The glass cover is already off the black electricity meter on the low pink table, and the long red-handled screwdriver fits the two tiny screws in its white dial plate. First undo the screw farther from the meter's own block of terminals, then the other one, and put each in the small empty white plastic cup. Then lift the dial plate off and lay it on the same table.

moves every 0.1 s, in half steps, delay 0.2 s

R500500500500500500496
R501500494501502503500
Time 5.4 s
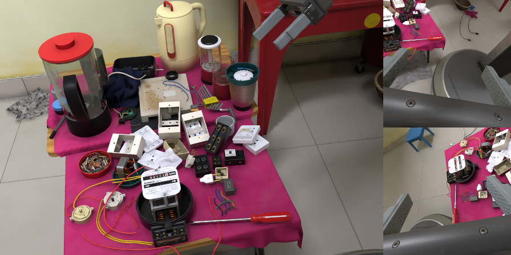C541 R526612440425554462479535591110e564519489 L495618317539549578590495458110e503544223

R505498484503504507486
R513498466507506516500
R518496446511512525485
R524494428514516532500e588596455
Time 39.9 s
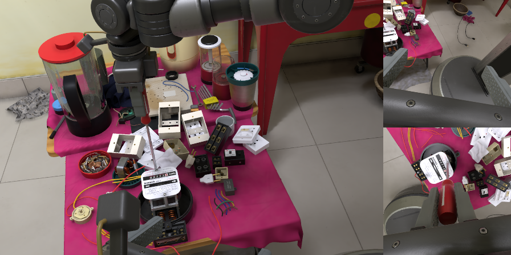C541 R463632418500600500504500600022e537568399 L495596316539549578590495458110e503522223

R500506500
R500504500
hold
hold
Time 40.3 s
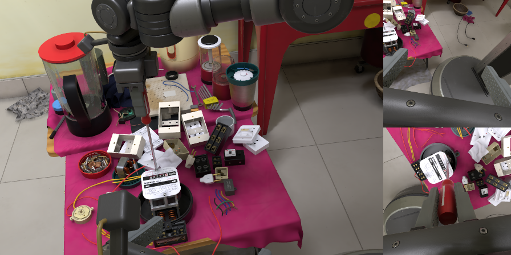C541 R463632418500600500504500600022e537567399 L495596316539549578590495458110e503522223

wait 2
R500498500
R498494499
hold
R499500502
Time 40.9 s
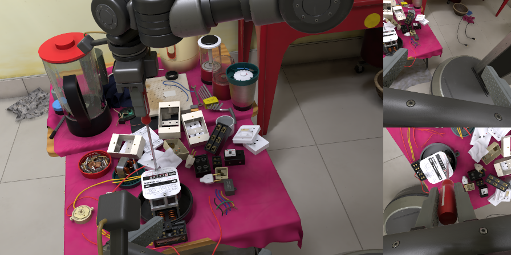C541 R463632418500600500504500600022e537567399 L495596316539549578590495458110e503522223

R500504500
R500506500
hold
hold
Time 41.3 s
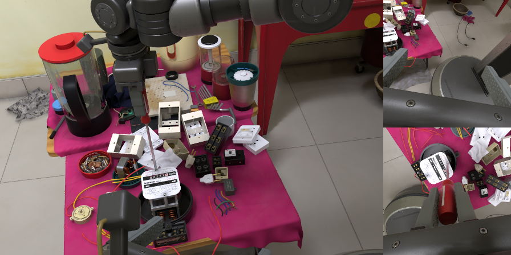C541 R463632418500600500504500600022e537567399 L495596316539549578590495458110e503522223

hold
hold
R501500498500452500500
R502500497500404500500
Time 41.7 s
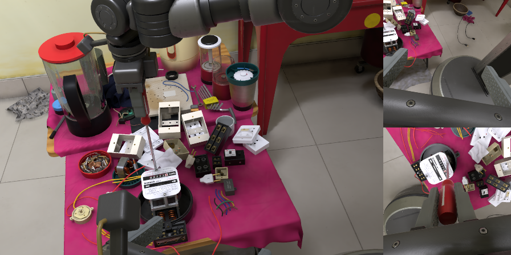C541 R463632418500600500504500600022e537567399 L495596316539549578590495458110e503522223

R502500497500386500500
R502500497500386500500
R502500497500386500500
R504500498500386500500
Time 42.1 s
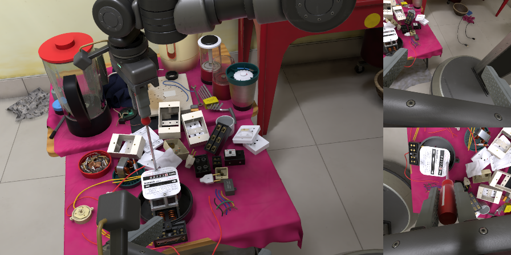C541 R463633417500600500440500580022e539568401 L495596316539549578590495458110e503522223

R504500498500386500500
R504500500498384499500
R504500500498386499500
R503500502500386500500
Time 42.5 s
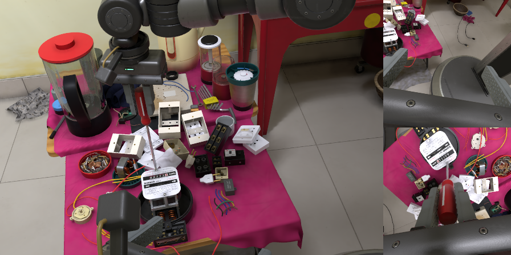C541 R464632417500600501400500506022e540568403 L495596316539549578590495458110e503522223

R503500502500384500500
R502500504500386500500e482492526
R502500504500386500500
R502500504499386497500
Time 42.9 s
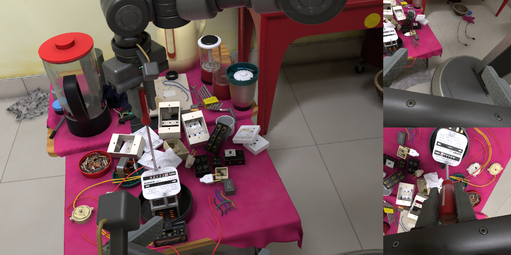C541 R465633417500600500430500428022e539567406 L495596316539549578590495458110e503522223

R501500503501388498500
R500500504500386500500
R500500504500386500500
R497500505500386500500
